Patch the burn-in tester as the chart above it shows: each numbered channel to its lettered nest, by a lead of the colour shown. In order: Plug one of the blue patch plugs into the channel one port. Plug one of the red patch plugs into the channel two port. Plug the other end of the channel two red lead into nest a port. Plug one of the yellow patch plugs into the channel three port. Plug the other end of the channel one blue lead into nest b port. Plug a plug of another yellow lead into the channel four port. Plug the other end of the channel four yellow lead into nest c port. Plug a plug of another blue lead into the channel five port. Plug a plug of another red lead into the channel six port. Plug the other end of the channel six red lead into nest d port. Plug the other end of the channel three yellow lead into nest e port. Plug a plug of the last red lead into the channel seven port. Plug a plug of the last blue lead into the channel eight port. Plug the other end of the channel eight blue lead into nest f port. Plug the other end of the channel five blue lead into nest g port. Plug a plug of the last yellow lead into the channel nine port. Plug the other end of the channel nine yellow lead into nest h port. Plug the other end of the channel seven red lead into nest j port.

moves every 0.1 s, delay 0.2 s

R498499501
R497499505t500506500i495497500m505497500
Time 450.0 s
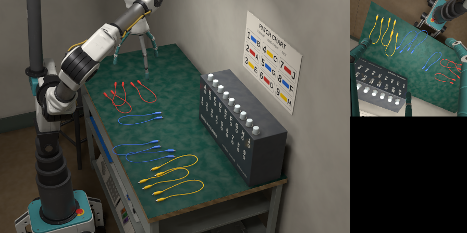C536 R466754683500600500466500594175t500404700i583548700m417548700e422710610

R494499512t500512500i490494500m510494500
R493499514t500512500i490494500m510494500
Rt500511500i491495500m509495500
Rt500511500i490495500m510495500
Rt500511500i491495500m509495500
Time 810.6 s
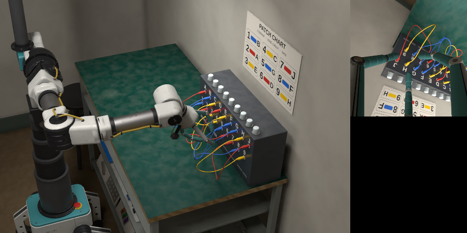C536 R526797626555579527460496592050t500468699i527516699m473516700e399742575

hold
hold
hold
hold
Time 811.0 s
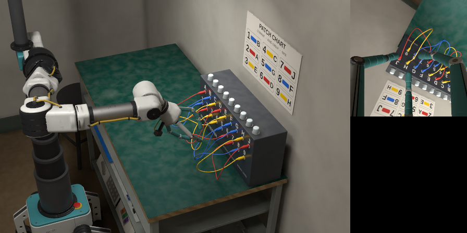C536 R519794624560577524463500593050t500468699i527516699m473516700e392736575

hold
hold
hold
hold
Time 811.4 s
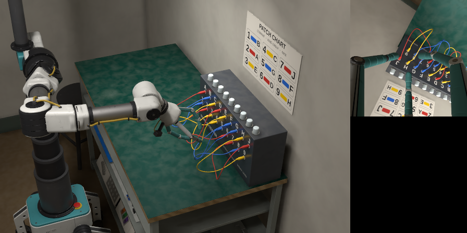C536 R519794624560577524463500593050t500468699i527516699m473516700e392736575

hold
hold
hold
hold
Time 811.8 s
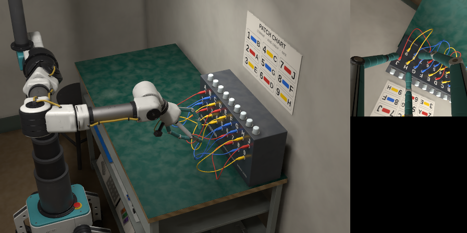C536 R519794624560577524463500593050t500468699i527516699m473516700e392736575

hold
hold
hold
hold
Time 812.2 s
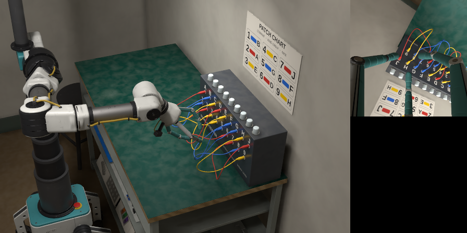C536 R519794624560577524463500593050t500468699i527516699m473516700e392736575

done
